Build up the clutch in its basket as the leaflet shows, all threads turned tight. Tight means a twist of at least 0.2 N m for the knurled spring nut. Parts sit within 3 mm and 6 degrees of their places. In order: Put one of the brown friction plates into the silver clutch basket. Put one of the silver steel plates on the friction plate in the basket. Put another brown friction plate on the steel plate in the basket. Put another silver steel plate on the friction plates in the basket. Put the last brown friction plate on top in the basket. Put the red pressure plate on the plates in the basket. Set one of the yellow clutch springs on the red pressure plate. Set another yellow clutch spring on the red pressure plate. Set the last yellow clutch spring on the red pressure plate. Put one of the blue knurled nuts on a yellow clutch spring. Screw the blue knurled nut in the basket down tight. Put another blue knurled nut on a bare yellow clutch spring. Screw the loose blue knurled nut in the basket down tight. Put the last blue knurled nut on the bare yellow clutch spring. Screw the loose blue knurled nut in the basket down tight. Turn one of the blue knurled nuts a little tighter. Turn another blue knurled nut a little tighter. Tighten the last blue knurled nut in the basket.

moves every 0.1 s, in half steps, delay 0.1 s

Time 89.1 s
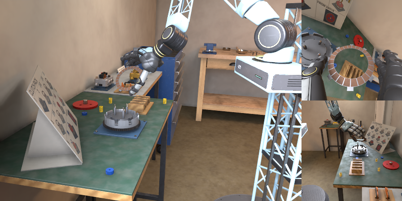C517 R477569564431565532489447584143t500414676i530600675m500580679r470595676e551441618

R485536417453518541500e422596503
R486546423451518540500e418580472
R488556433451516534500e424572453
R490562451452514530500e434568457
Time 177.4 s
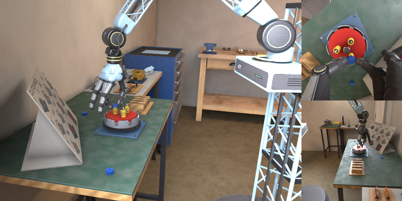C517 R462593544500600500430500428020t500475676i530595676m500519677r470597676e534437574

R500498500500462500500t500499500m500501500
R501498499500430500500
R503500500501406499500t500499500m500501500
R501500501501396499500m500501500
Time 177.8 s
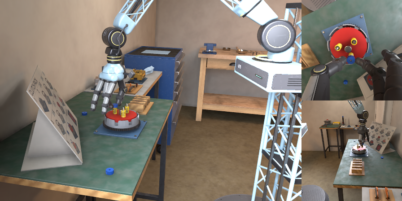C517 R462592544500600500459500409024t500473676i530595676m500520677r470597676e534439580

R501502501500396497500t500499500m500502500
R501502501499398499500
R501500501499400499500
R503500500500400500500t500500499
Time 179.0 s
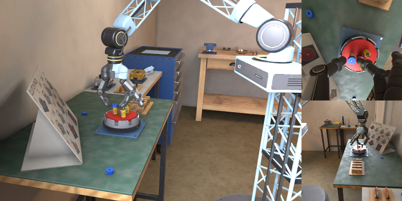C517 R463592545500600500599500516029t500472675i530618662m500524677r470618662e533456609

R499500501500408500500i500504497r500504497
R500500500500408500500r500502498
R500500500501410499500i500504496r500502499
R500500500501410499500i500503497
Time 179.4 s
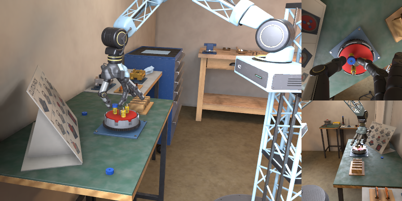C517 R463592545500600500568500573030t500472675i530622659m500525678r470624658e533462615

R499500501500410500500
R500500500500410500500i500504497
R500500500500412500500
R499502499500412500500i500502498
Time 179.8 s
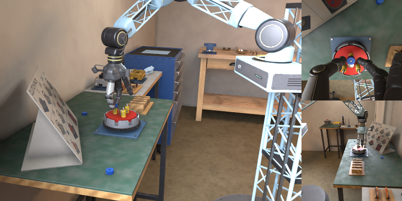C517 R463592545500600500509500600030t500472675i530624658m500525678r470625657e533468620

R499500501499414499500
R500500500501412499500
R499500499501412499500
R500500497500412500500
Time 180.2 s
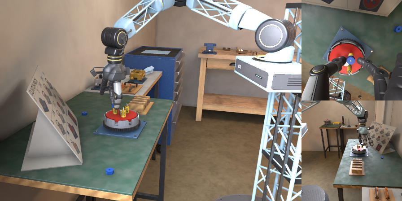C517 R462592545500600500449500586030t500472675i530625657m500525678r470625657e532474623

R500500500499414499500
R501500501500412500500e500532518
R499500499501412499500
R499500499501412499500
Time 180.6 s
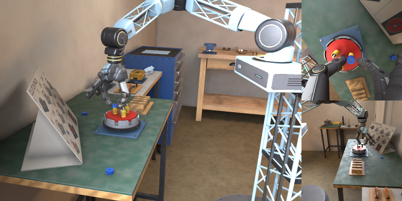C517 R462592545500600500408500539030t500472675i530625657m500525678r470625657e533480627

R499500499500412500500
R501500499500412500500
R501500501500414500500
R500500500501414499500
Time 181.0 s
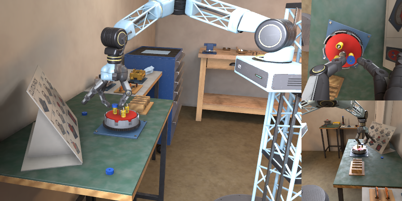C517 R462592545500600500403500476030t500472675i530625657m500525678r470625657e533484629

R501500499501432499500
R501500499500464500500e499514504
R500500500
R500500500500500500500
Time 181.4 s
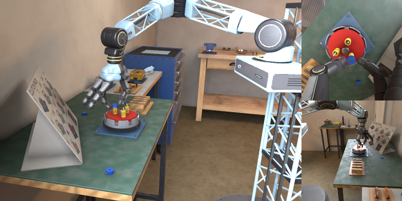C517 R462592545500600500419500441030t500472675i530625657m500525678r470625657e533487630

hold
R500500497500506500500t500503501m500496500
R500498500500518500500t500504501m500495500
R499500501500540500500t500504500
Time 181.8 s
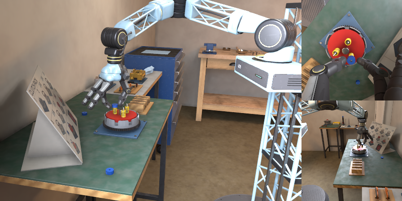C517 R462592545500600500418500443027t500473676i530625657m500524678r470625657e532486630

R500500500500564500500t500501499m500497499
R500500500500582500500t500504498i500496503m500494497r500497503
R500500500499588501500t500507497i500493506m500490496r500493506
R499500501499588501500t500508497i500493506m500489496r500493506
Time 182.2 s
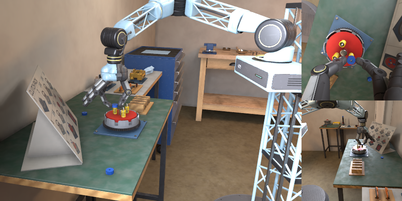C517 R462592545500600501401500488022t500475676i530622659m500520677r470624658e532482628

R500498503499588501500t500509497i500492506m500489496r500492506
R500498500500588500500i500492506r500492506e501480490
R500498500500588500500i500492506r500492506
R500498500500588500500i500492505r500492505
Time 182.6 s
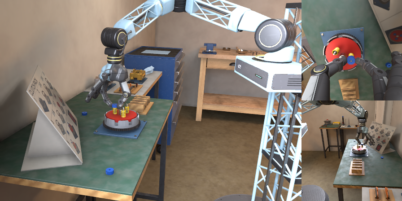C517 R462593545500600500413500549020t500475675i530613666m500519677r470614666e533478626

R500498500501588501500i500492505r500492505
R500498500500588503500i500492505r500493504
R500498500499588501500i500492505r500492504
R500498500499588501500
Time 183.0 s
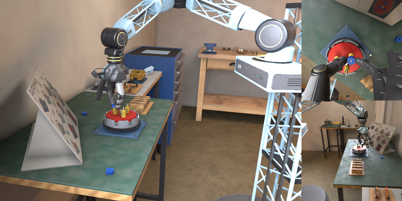C517 R462593545500600500459500591020t500475675i530604672m500519677r470604672e533472622

R500498500500588500500t500508498i500497501r500494503
R500498500500588500500i500499500r500494503
R500498500500588500500i500499500
R500498500500588500500i500497501
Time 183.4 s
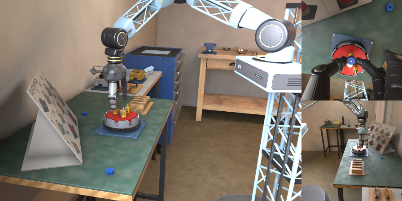C517 R463593545500600500521500598020t500476675i530599675m500519677r470596676e533466618

R500500500501590501500
R500500500501592501500i500497501
R500498500499592501500
R499498499499590501500
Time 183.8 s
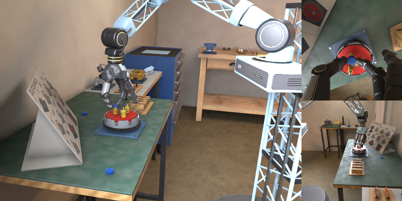C517 R463593545500600500576500565020t500476675i530595676m500520677r470595676e533459612

R499500499500592500500
R499498499500594500500
R500498497500594500500e501472466
R500498500501594501500
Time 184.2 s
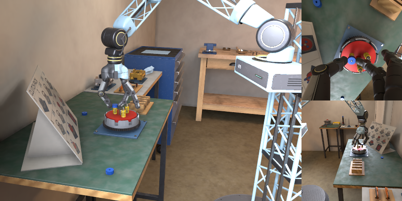C517 R463593545500600500600500504020t500477675i530595676m500520677r470595676e533453605

R499500499501594501500
R499498499500596500500
R499498499500598500500
R499500499500598500500
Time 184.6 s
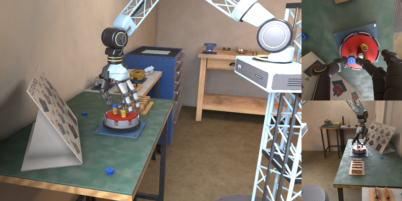C517 R463593545500600500580500440020t500477675i530595676m500520677r470595676e533448597

R499500499501598501500
R499498499501598501500
R499498499500600500500
R499498499499602501500
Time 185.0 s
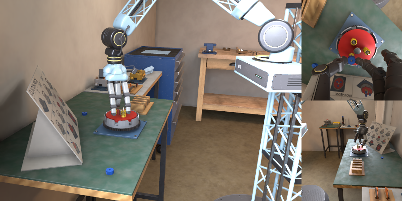C517 R462593544500600500521500402020t500476676i530595676m500520677r470595676e534442587

R499500499500602503500
R499498499501604501500
R499498499500602500500
R497500500500574500500
